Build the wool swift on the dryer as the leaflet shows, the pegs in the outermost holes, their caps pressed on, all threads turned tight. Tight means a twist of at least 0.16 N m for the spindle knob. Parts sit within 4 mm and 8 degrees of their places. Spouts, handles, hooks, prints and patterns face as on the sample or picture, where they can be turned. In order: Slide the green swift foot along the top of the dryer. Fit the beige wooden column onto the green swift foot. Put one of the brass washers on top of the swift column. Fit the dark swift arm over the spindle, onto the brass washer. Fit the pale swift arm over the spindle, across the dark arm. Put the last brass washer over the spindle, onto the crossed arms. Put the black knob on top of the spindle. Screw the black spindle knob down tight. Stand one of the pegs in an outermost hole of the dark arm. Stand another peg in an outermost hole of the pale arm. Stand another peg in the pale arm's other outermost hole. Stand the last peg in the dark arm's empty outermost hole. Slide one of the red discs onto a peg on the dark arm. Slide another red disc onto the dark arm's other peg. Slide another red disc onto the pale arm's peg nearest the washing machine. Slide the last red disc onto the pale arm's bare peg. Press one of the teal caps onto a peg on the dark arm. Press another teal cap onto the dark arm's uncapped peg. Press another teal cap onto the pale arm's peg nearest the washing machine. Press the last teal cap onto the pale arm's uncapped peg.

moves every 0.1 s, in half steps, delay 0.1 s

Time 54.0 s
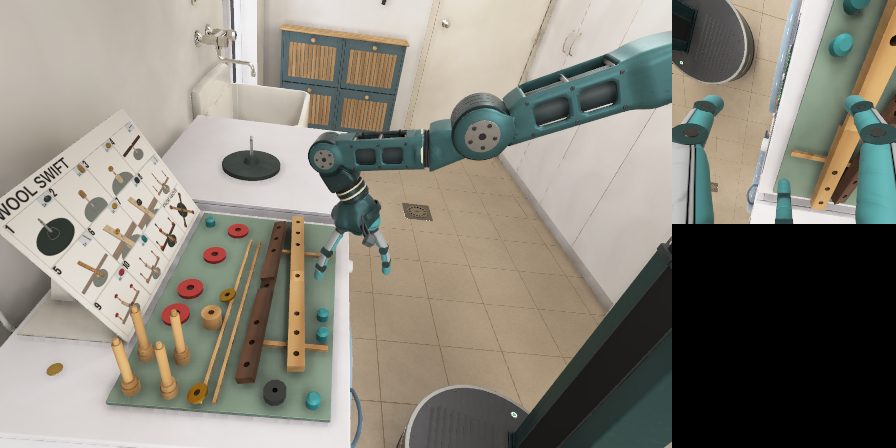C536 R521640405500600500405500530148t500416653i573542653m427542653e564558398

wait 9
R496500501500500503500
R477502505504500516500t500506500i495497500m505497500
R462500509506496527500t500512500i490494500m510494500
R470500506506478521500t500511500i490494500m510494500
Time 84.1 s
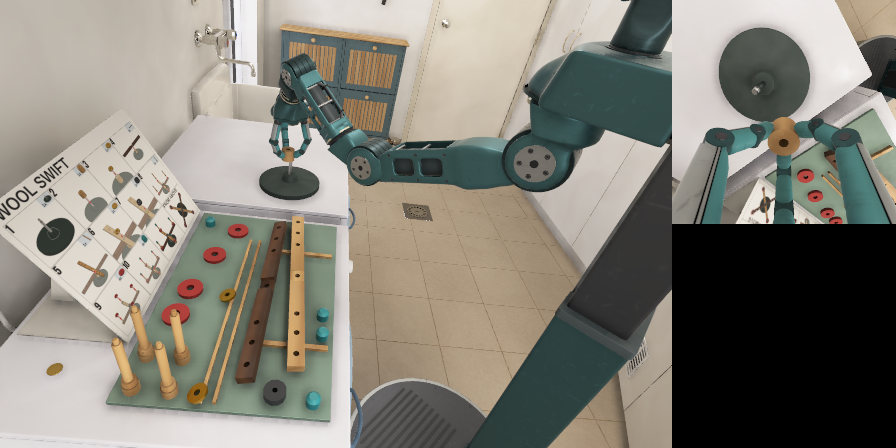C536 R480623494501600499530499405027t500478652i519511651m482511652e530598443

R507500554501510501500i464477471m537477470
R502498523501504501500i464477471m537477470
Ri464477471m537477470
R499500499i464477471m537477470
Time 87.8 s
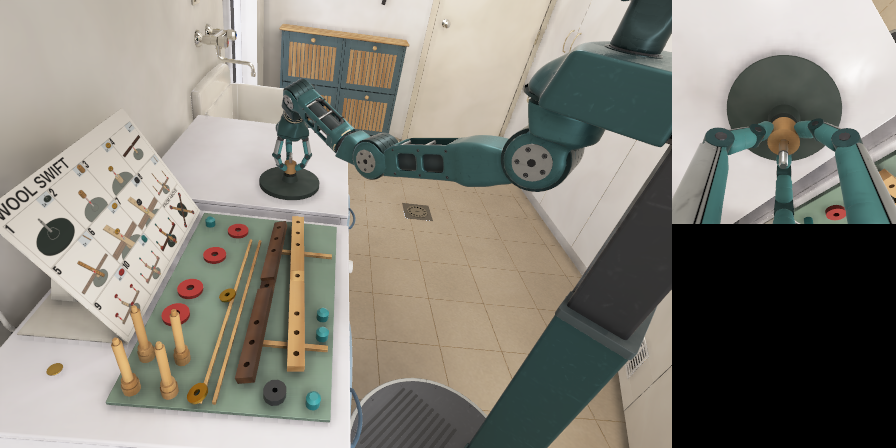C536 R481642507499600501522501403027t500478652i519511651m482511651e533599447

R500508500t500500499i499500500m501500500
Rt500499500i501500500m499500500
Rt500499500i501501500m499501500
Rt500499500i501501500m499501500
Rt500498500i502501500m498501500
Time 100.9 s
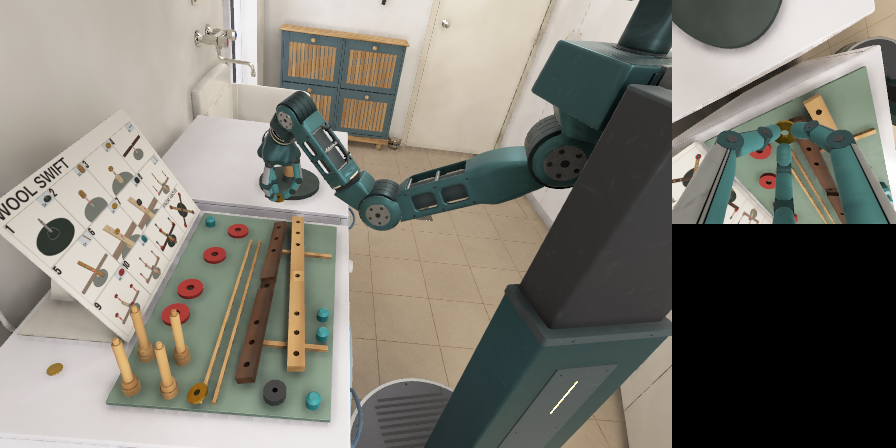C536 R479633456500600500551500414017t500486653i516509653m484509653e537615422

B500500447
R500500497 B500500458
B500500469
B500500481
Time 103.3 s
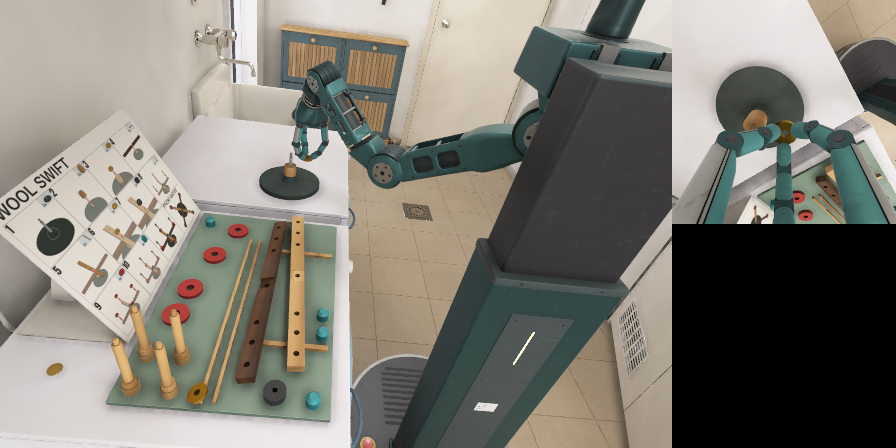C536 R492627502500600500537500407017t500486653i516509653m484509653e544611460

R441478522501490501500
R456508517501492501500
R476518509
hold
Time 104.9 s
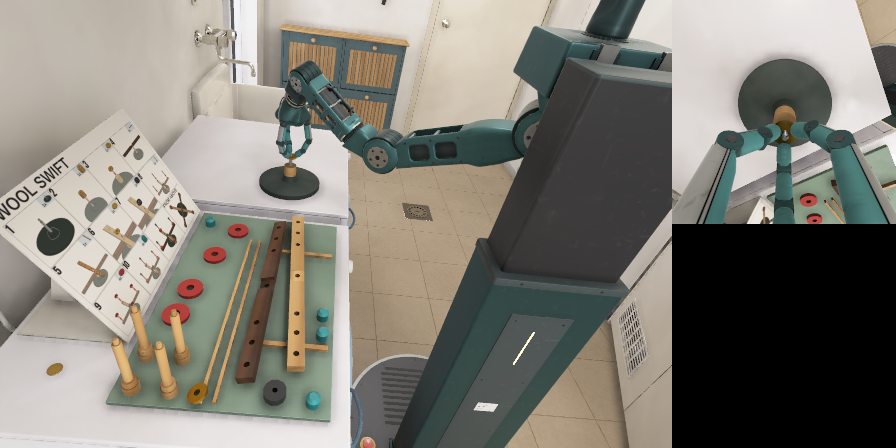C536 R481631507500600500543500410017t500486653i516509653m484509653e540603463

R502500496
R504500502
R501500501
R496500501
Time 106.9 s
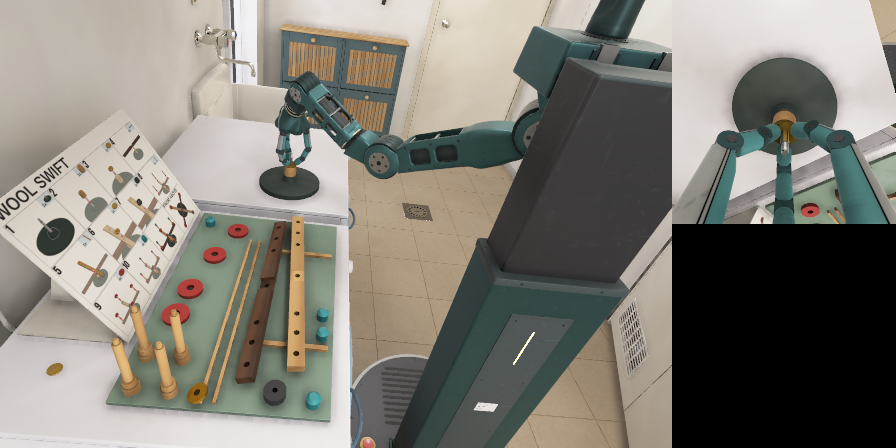C536 R481637507500600500543500410017t500486652i516509653m484509653e542606462

Rt500487500i507504499m493504499
Rt500486501i509505501m491505501
Rt500491501m492505501
Ri504502501
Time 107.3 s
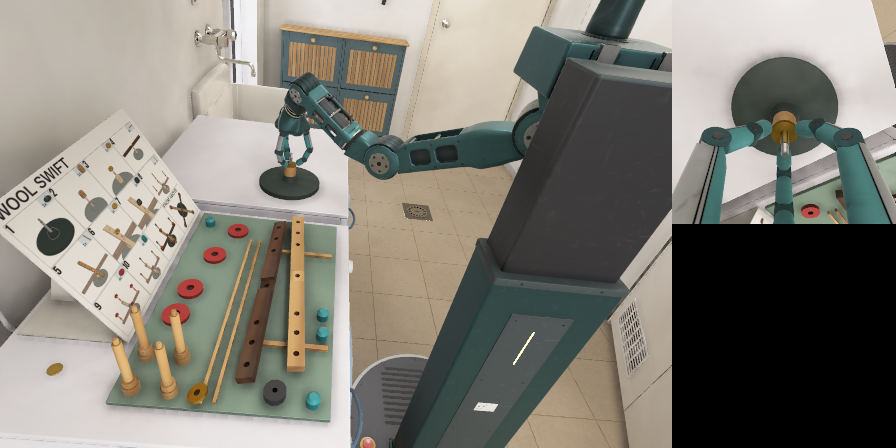C536 R481638507500600500543500410035t500473652i522513652m478513652e542606462

R501494499
R501470499
R497446494t500498500i502501500m498501500
R484448468496498498500t500492500i507504500m493504500
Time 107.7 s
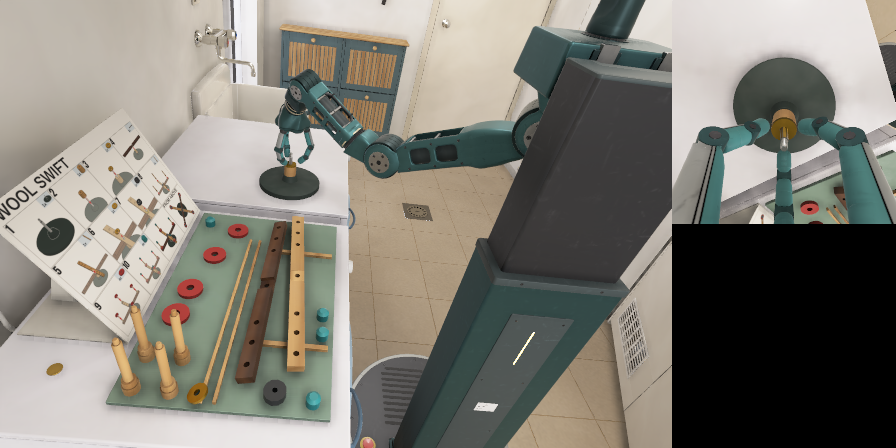C536 R481634507500600500543500410040t500471653i524514653m475514652e541605462

R471468434494498497500t500490500i509505500m491505500
R463490408495498494500m493504500
R461504397495498494500
R464510394495498494500
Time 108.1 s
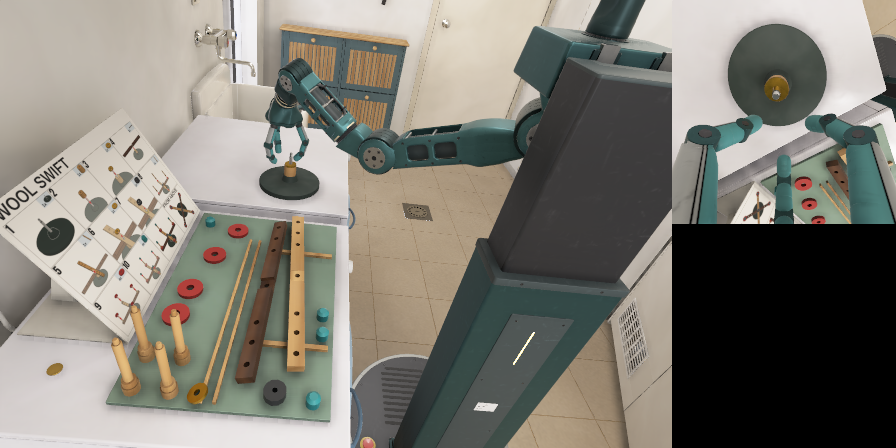C536 R475628493502600497544496410059t500462653i533519653m467519652e536600457

R468510396495498494500
R472510394495498494500
R477510393495498494500
R481510392496498496500
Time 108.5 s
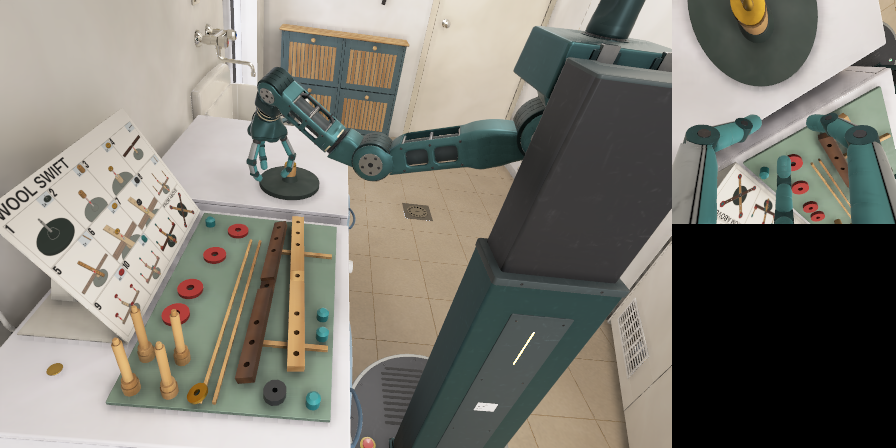C536 R469631471506600493545491411061t500461653i534519653m466519652e532599446

R484510392497498494500
R489510389497498494500
R494508391497498494500
R498508390500498494500
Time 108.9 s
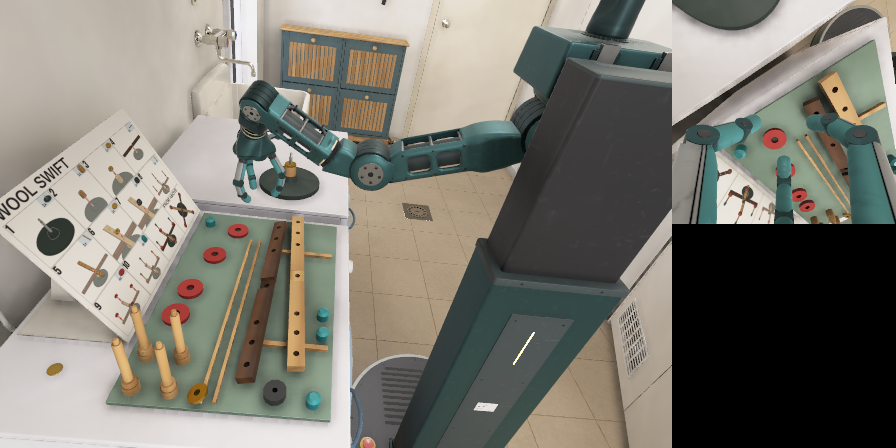C536 R466633449510599492546488412061t500461653i534519653m466519652e529598434

R501508390500498494500
R505508388500498494500
R511508391502500496500
R515508390502500496500
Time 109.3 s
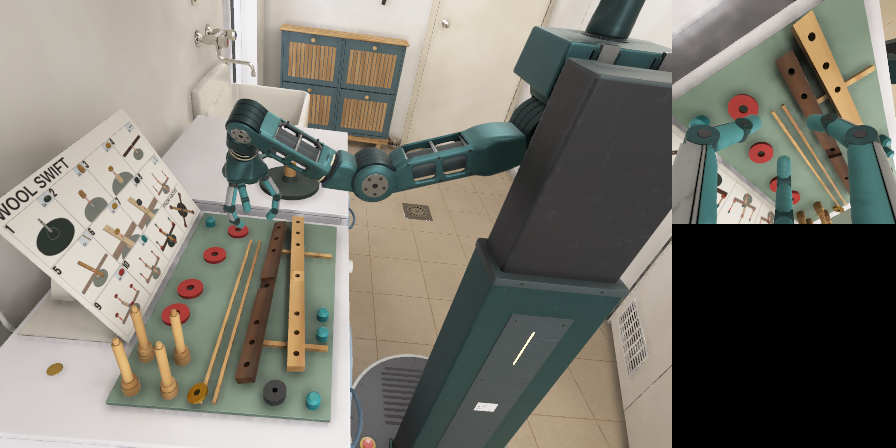C536 R466634426514599492546487412061t500461653i534519653m466519652e528597421

R519508392502498496500
R522506392504498496500
R526506393504498496500
R532506393504498496500
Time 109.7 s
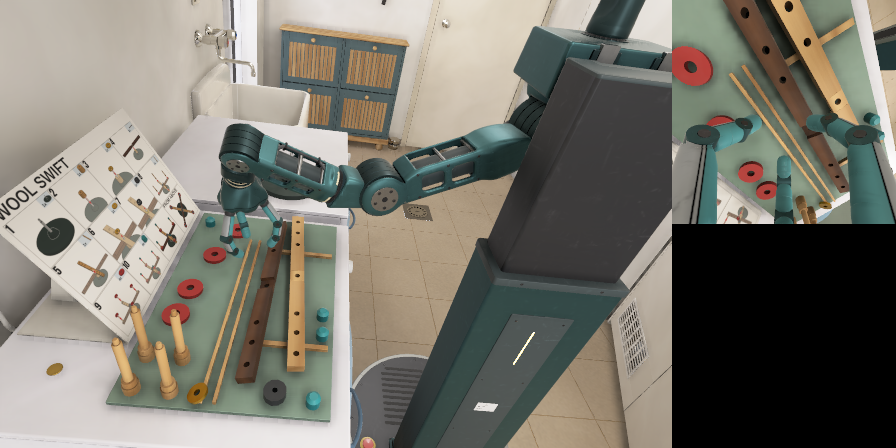C536 R470636404517598495547488412061t500461653i534519653m466519652e530596408

R534506399506498497500
R532504415
R526504437504500499500
R515502467
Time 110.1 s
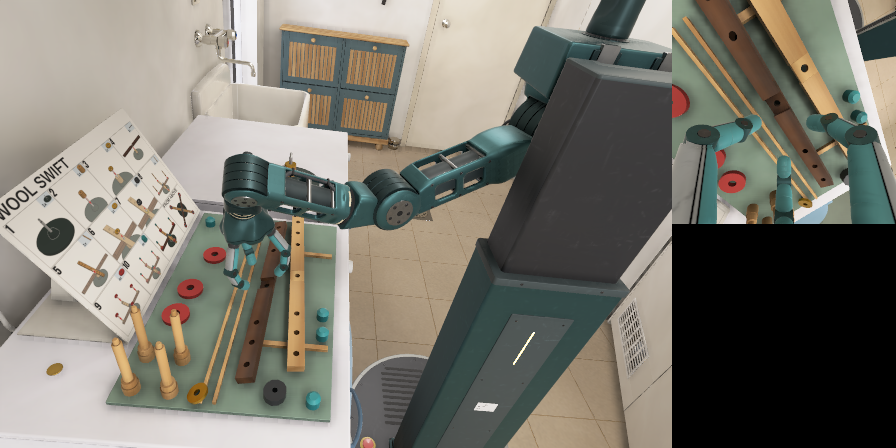C536 R477637385518598499547490412061t500461653i534519653m466519652e533595395

R506500489
hold
hold
R499520501499500501500
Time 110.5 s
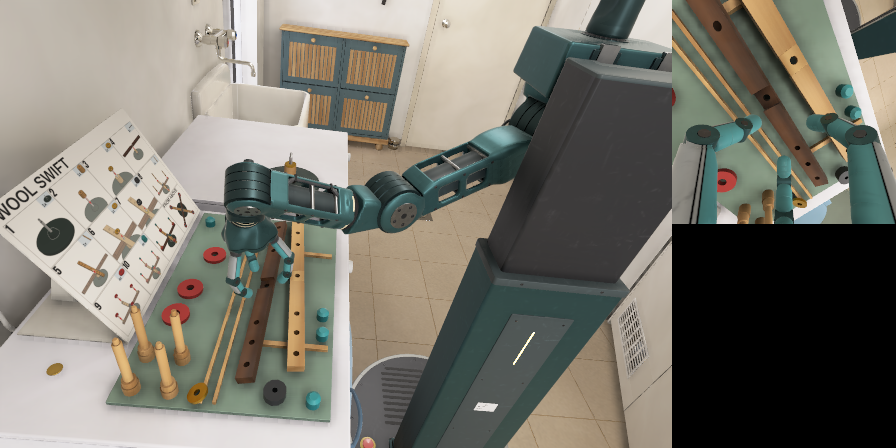C536 R478637382519598500547491412061t500461653i534519653m466519652e534595393

R497540503
R497556503
R497556503t500503500i497498500m502499500
R499546501t500509500i492496500m507496500
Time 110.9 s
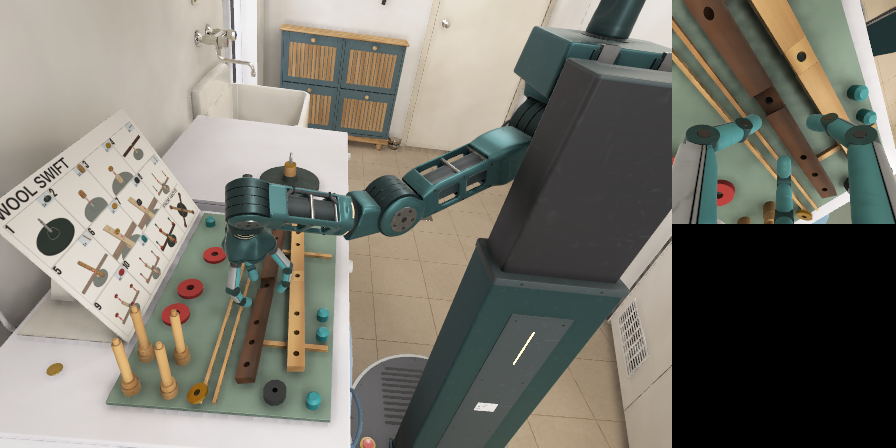C536 R477646382518598499547490412061t500461653i534519653m466519652e535597393

R500532500t500512500i489494500m510494500
R501516499t500503499i496497499m504498499
R503506500t500513494i483490492m517490492
Rt500524488i469482481m530483482
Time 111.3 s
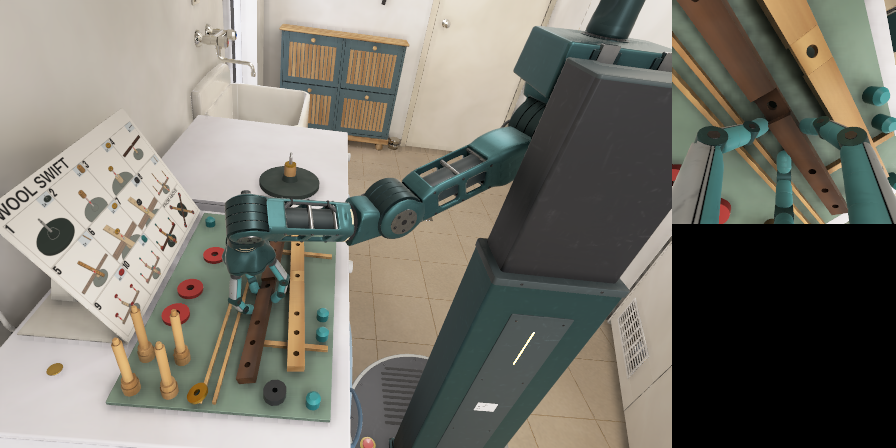C536 R477651382518598499547490412043t500470652i526515652m474515652e535599394

Rt500531483i462478472m537479474
Rt500525487m531482478
Rt500518490m526485481
Rt500512494i458476472m522488484
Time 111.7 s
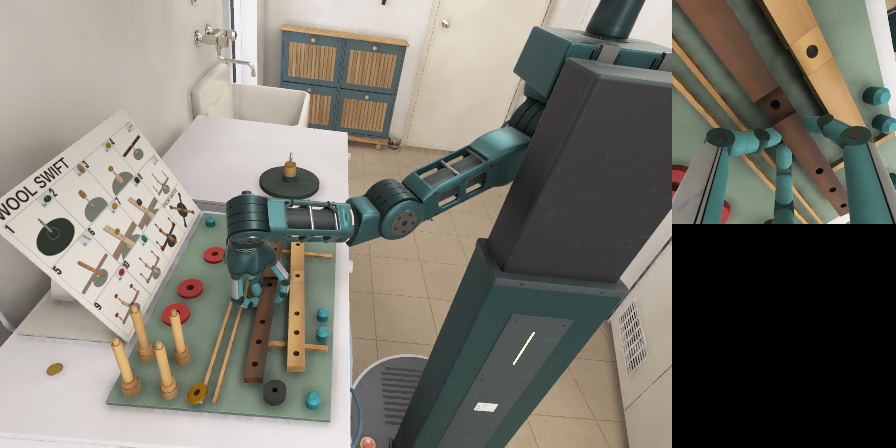C536 R477651382518598499547490412022t500488644i529517652m489506645e536599394

Rt500508496i460477476m517490488
Rt500502499i467481483m510494494
Rt500497501i473484487m505497497
R500496500t500499500i471483486m507496496
R500480500t500503499i468481483m510494494
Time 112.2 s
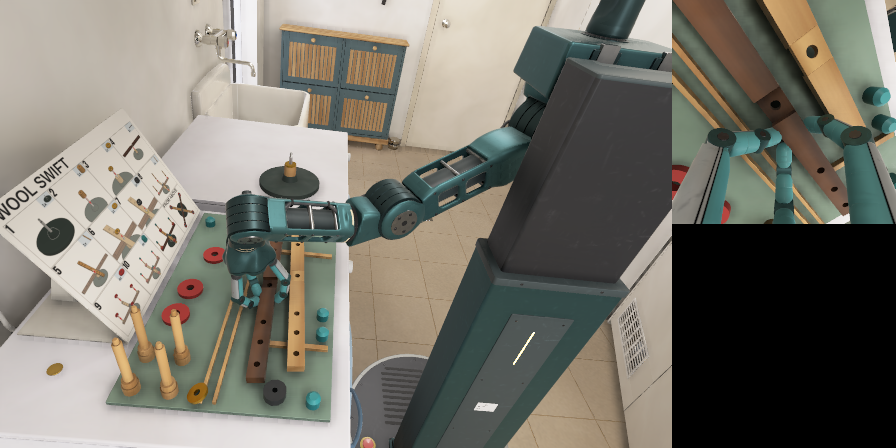C536 R477651383518598499547490412023t500487645i530517653m489506646e536599394

R499460501499496501500t500504498i467481482m511494493
R495442513492486500500
R495436524486474500500
R496432534483468502500t500507496i463479479m514492490
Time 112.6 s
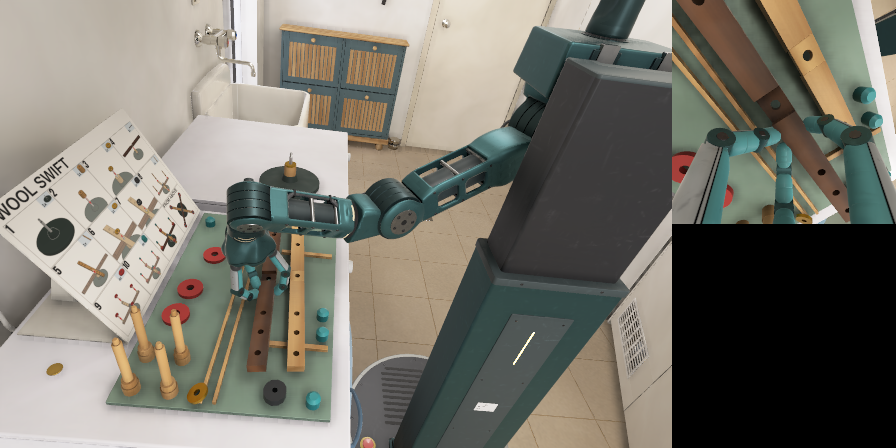C536 R477645383518598498551489415023t500487646i530517653m489506646e535599395

R499436540484464504500t500510494i460477475m518490487
R503438544489462505500t500513492i457475470m521488483
R506440544493462507500
R510444546495462510500
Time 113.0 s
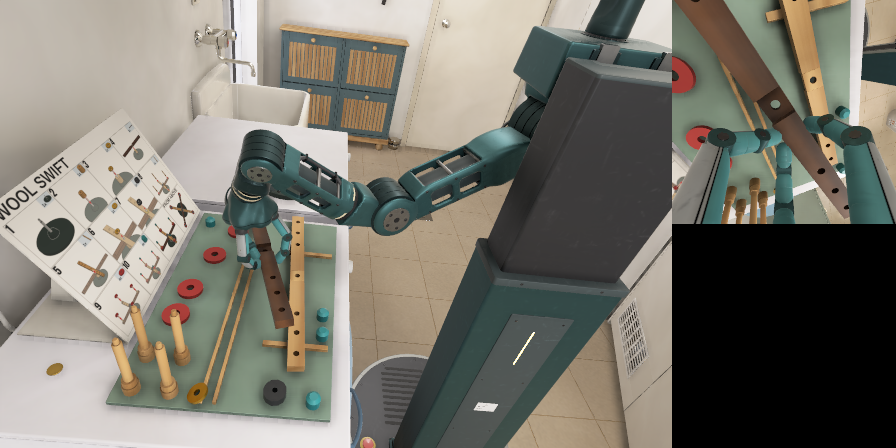C536 R476631391517598491570482431022t500488645i530517653m489506646e534603401

R511448547497464511500t500511493
R510458543498468510500
R509468533501476507500
R506484519501486504500
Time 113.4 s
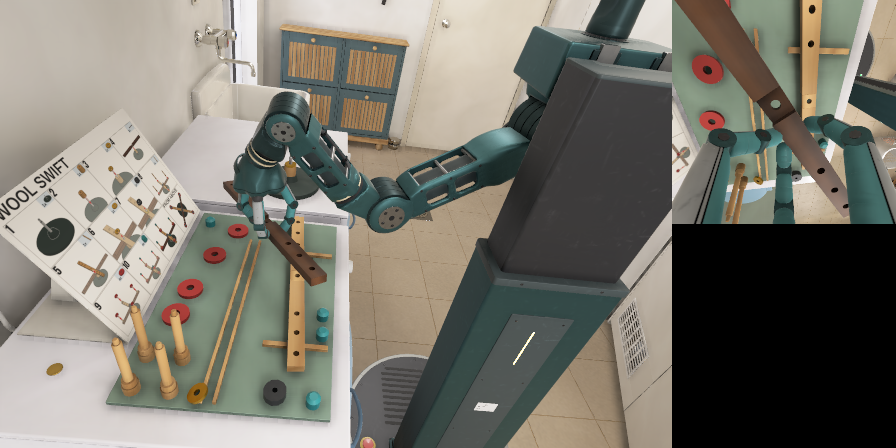C536 R478621400511599492587486452022t500489645i530517653m489506645e534606407

R503494506501496501500
hold
hold
hold
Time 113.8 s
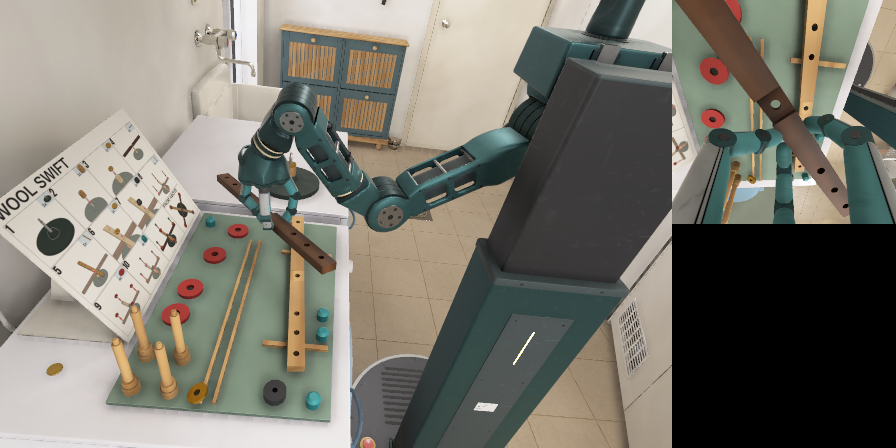C536 R479619402510599494589488457022t500489645i530517653m489506645e534606409

B506500499
B516500499
B528500498
B539500496
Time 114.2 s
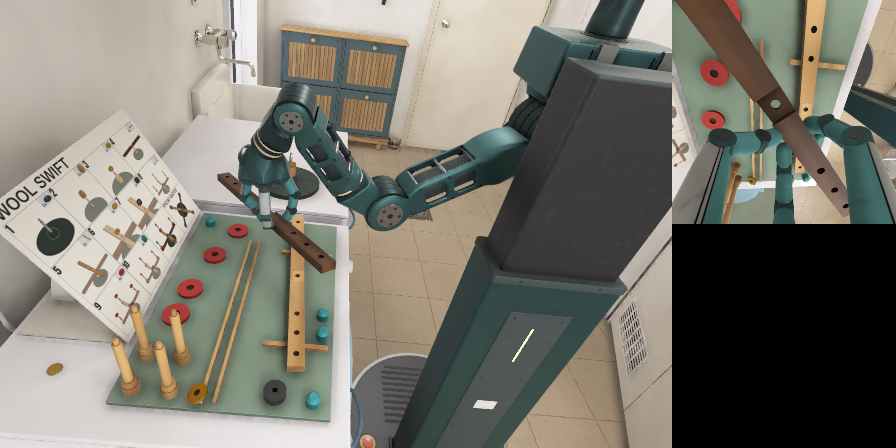C536 R479619404510599494589488457022t500489645i530517653m489506645e534606411

B550500495
B558500494
B564500494
B568499493
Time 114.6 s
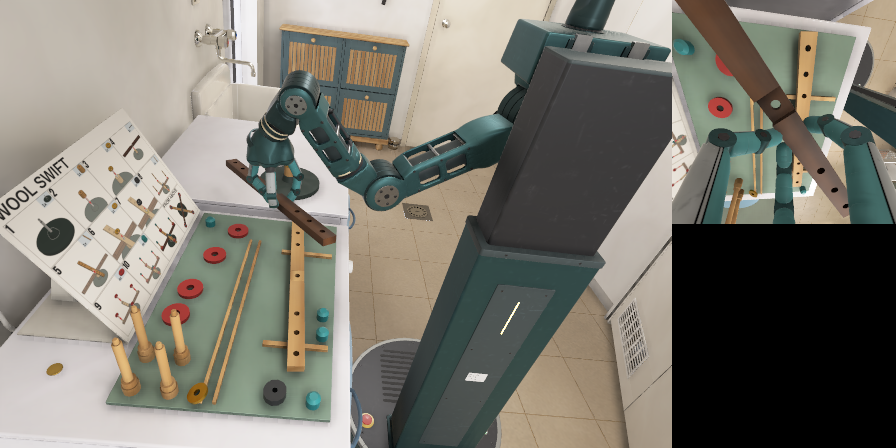C536 R479619425510599494589488456022t500489645i530517653m489506645e535606431

B570499493
R501498501 B570499495
B567500496
B563500496
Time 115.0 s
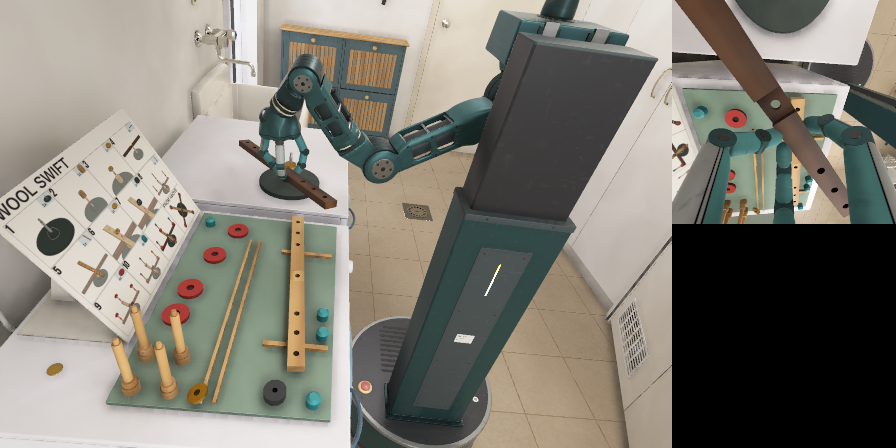C536 R481619456510599493588488454022t500489645i530517653m489506645e536606461

B556500495
B547500495
B537500496
B526500498
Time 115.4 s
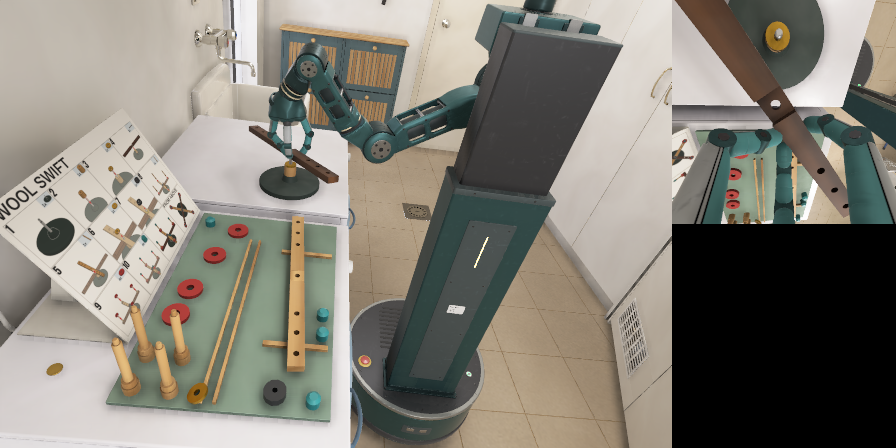C536 R482619482510599493587488453022t500489645i530517653m489506645e538606485

B515500499
hold
hold
hold
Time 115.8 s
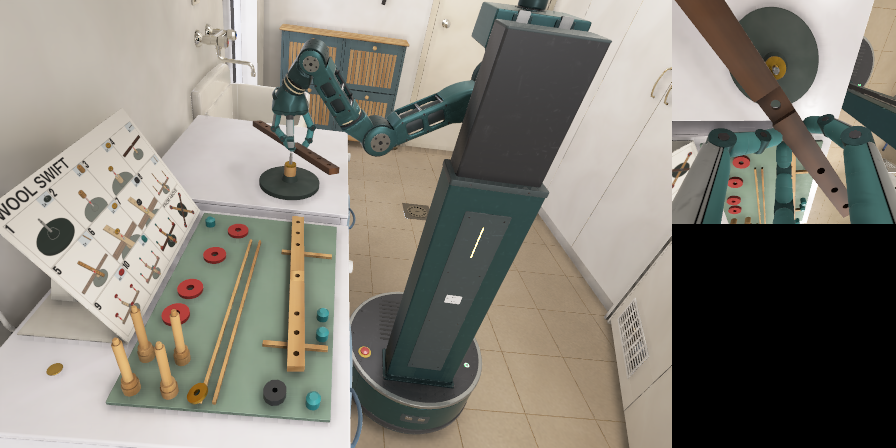C536 R483619490510599493587488452022t500489645i530517653m489506645e538606493

hold
hold
hold
hold
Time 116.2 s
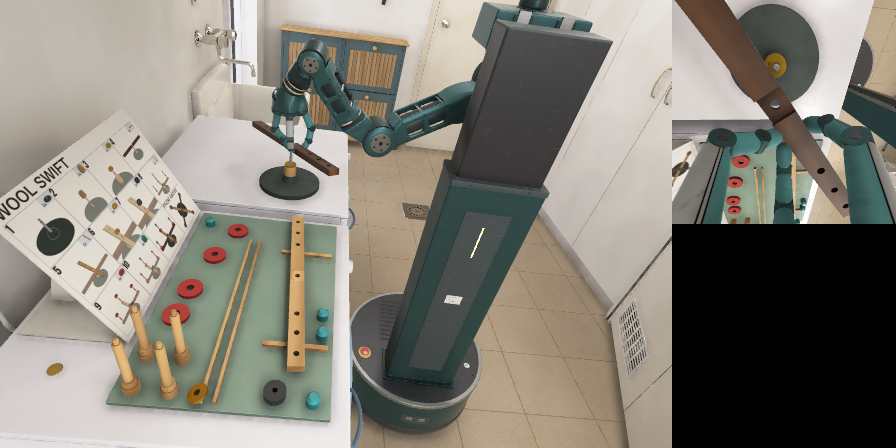C536 R483619489510599493587488452022t500489645i530517653m489506645e538606492

hold
R504506507504494502500
R506514519508488503500
R509520530513482502500
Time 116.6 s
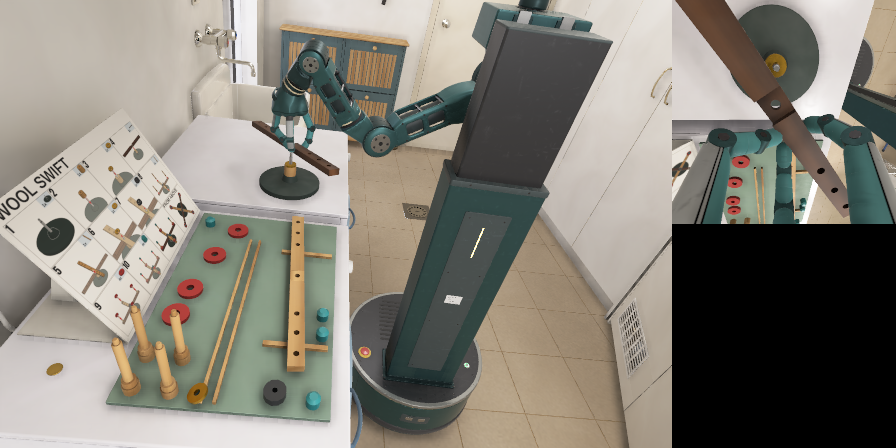C536 R483619489510599494588489454022t500489645i530517653m489506645e538607493

R510522531514480503500
R509520527514482503500
R508514520510488502500
R505506511506494500500
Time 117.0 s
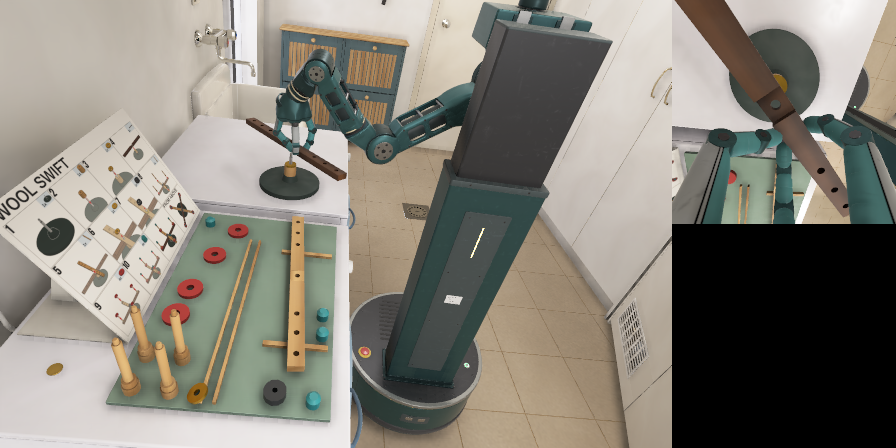C536 R484624495508600504593494465022t500489645i530517653m489506645e542613494

hold
hold
R500498500
R500500500
R500508500
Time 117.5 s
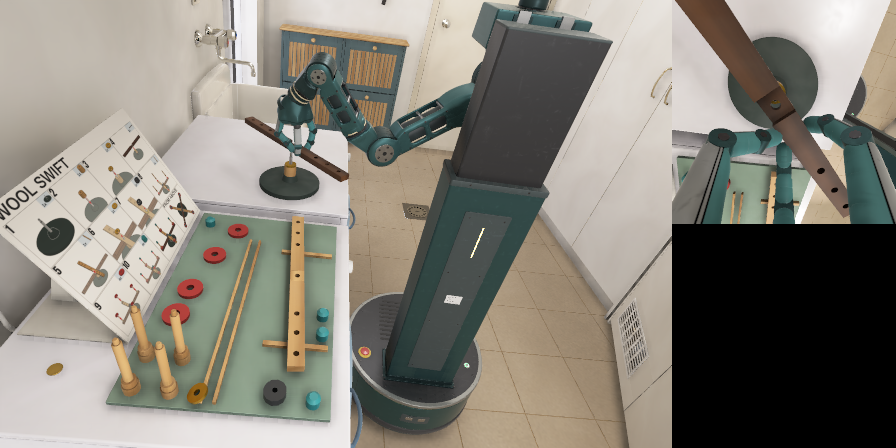C536 R485625497508599507594495467022t500489644i530517653m489506645e543614494

R501520501501500501500
R501526501
R501524501
R500520500
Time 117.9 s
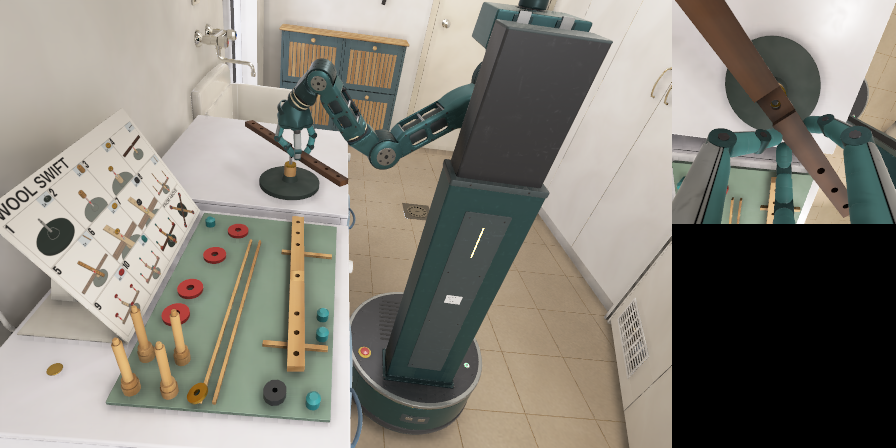C536 R485629497507599507594496467022t500489644i530517653m489506645e544616495

R500518500
R501514501
R500506503
R499502499
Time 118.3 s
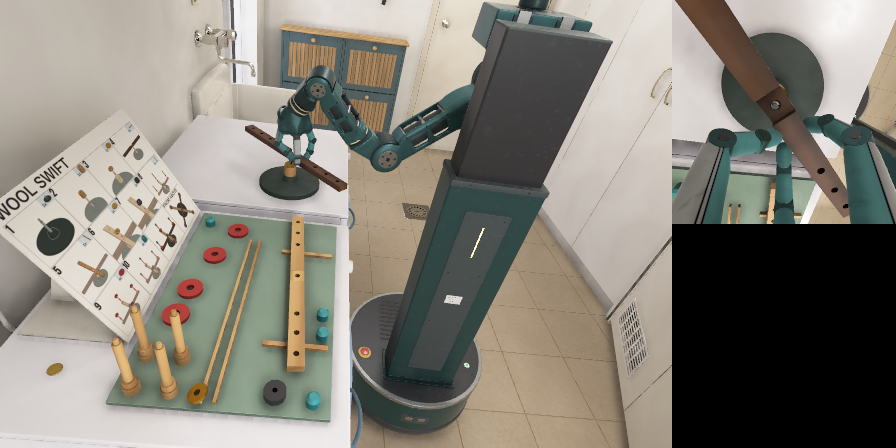C536 R485632497507599507594496467022t500489644i530517653m489506645e546618495

R499500496
R503498497
R504498502m520488484
R501500501
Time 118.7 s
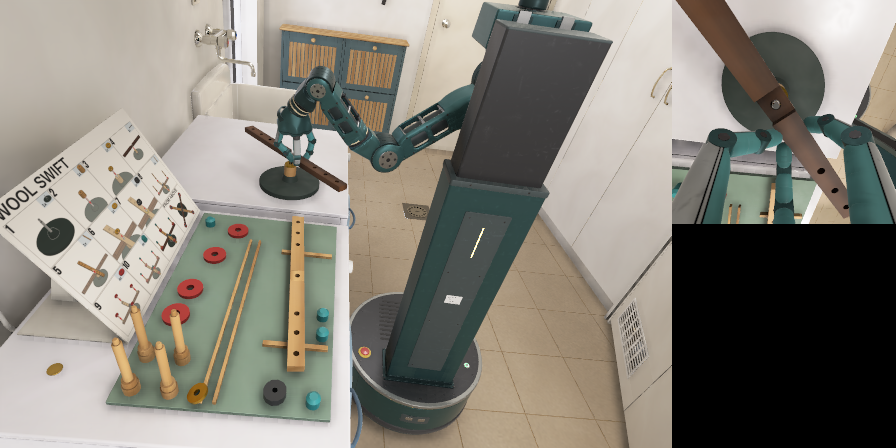C536 R485632497507600507594496467022t500489644i530517653m490506645e546618495

R497500500
R499498499
R503498497
R503500497
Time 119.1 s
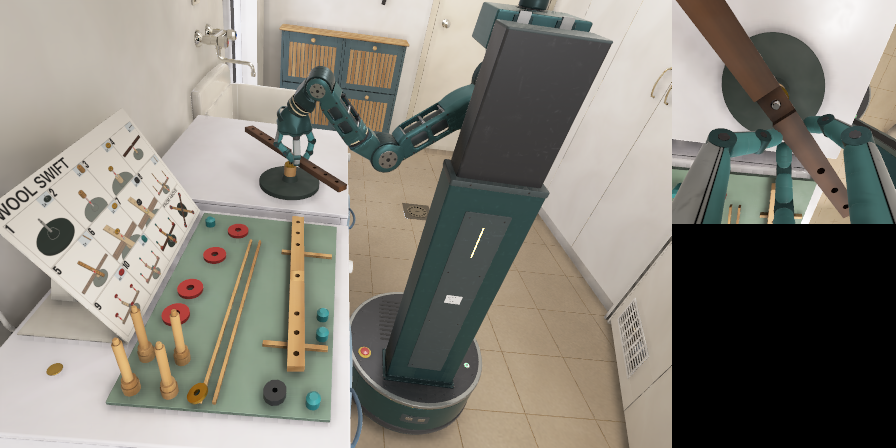C536 R485632497507599507594496467022t500489644i530517653m490506645e546618495

R501502499
R501504501
R501504501
hold
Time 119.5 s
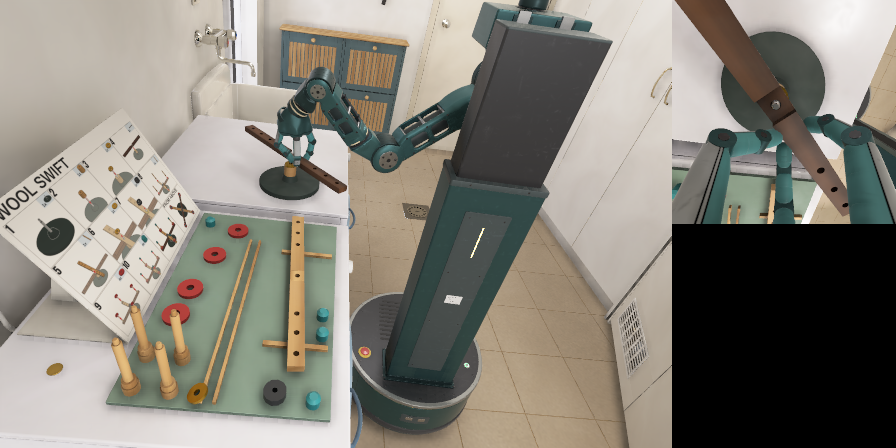C536 R485633497507599507594496467022t500489644i530517653m490506645e546619495

hold
hold
R501510499
R501522499t500510494i457475471
R500524500t500504498i464479480m513492491
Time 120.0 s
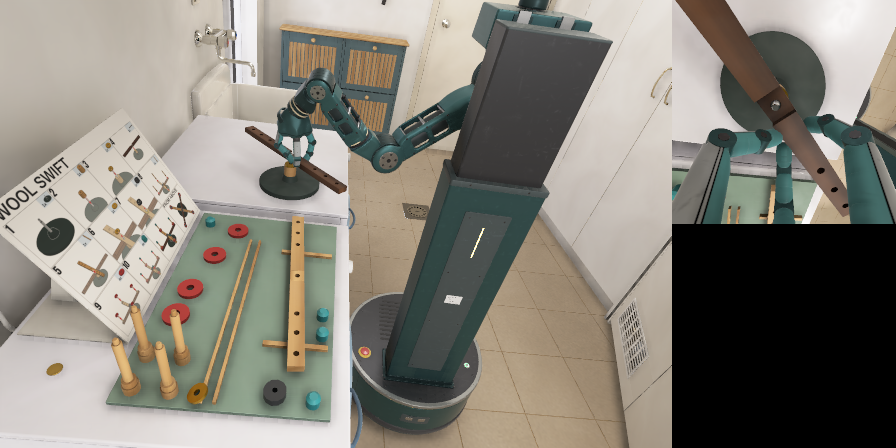C536 R485634497507600507594496467022t500489644i530517653m490506645e547619495

R500516500t500493505i479488493m499501502
R500508500t500485508i492495500m488507507
Rt500480507i496498499m483510507
R500504500t500476504i501501499m477513505
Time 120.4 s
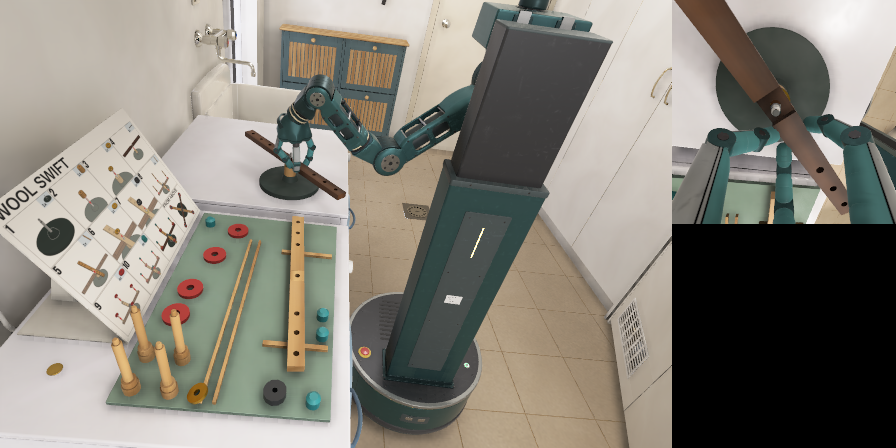C536 R485638497507599507594496467028t500483649i529517653m487508648e548621495

Rt500482502i506503499m478513502
Rt500492500m487508500
Rt500500499m498501500
Ri501501500m504498500
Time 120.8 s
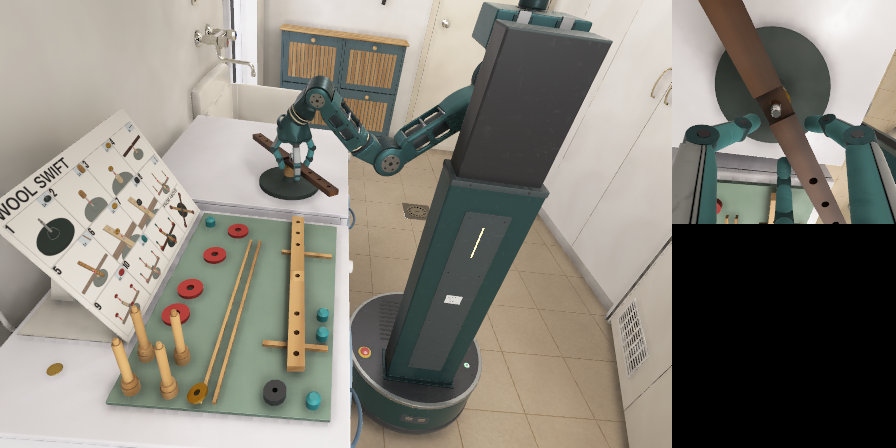C536 R485638497507599507594496467065t500459653i532519653m462522653e548621495

Rt500501500m505497500
hold
hold
hold
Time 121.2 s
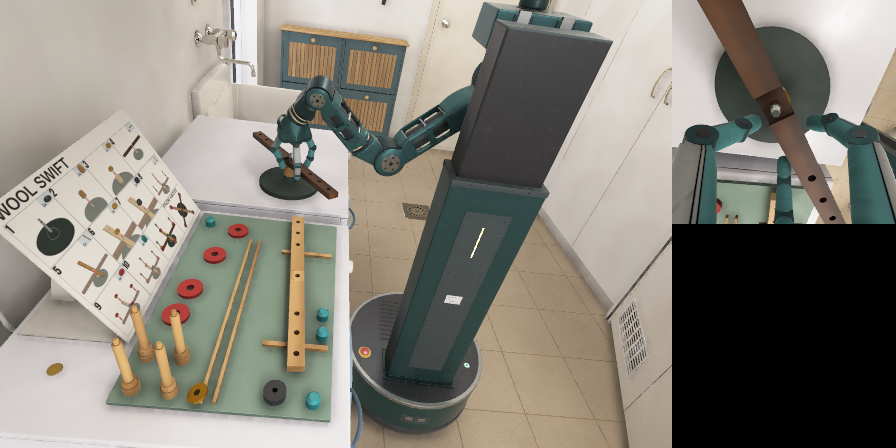C536 R485638497507599507594496467061t500461652i534520653m466520653e548621495

hold
hold
hold
hold
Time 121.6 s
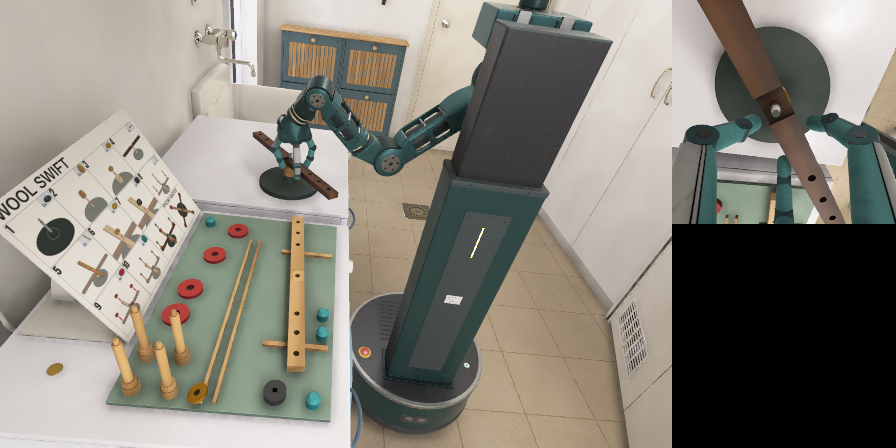C536 R485638497507599507594496467061t500461652i534520653m466519653e548621495

hold
hold
hold
hold
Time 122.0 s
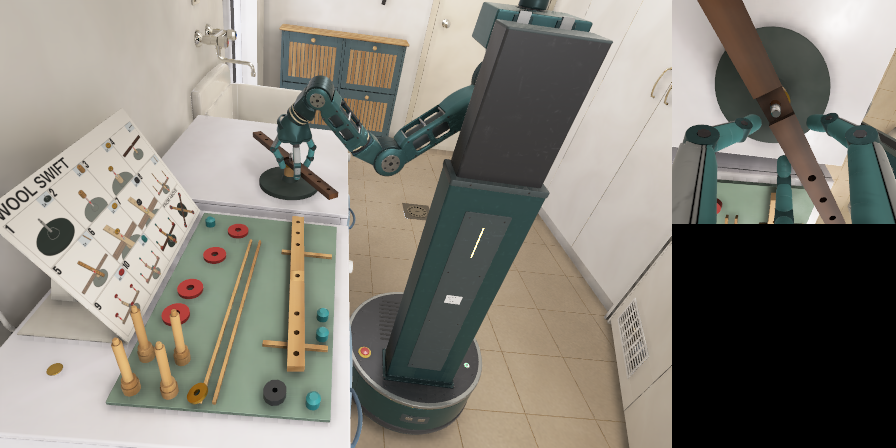C536 R485638497507599507594496467061t500461652i534520653m466519653e548621495

hold
hold
hold
hold
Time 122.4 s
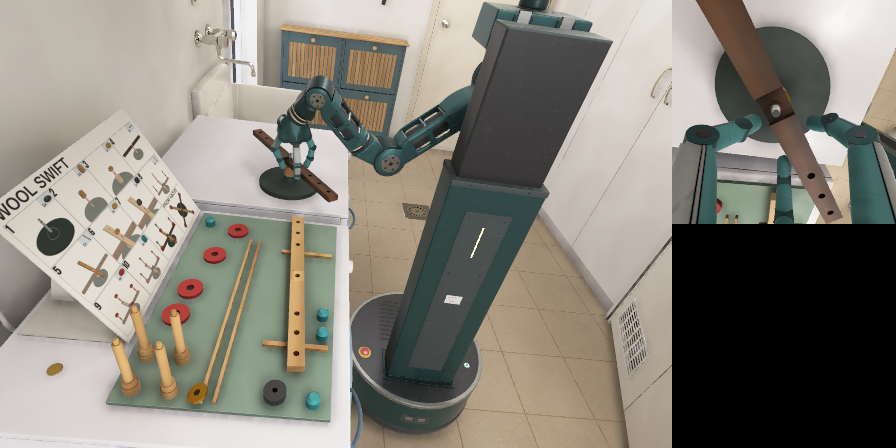C536 R485638497507599507594496467061t500461652i534520653m466519653e548621495

hold
R500480500
R501458499500498500500
R503440489499496501500
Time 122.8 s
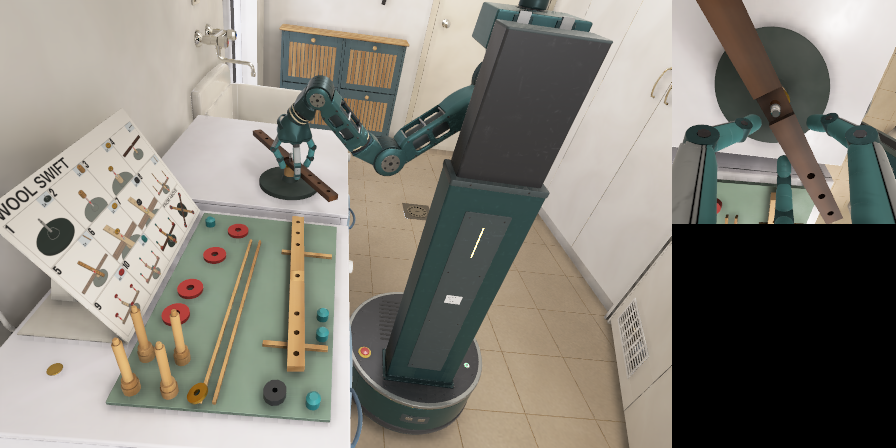C536 R485637497507599507594496467061t500461653i534520653m466519653e548621495

R508438476499492501500
R510454466497490503500
R511478465496488501500
R506494478
